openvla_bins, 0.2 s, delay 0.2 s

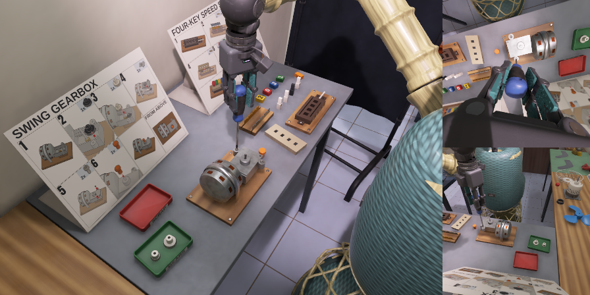R 42 -118 826, 1 70 72, -90 31 -29, 31. Camera 761, 0 -70 -72

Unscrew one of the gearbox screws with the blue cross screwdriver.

128 128 128 128 189 190 0
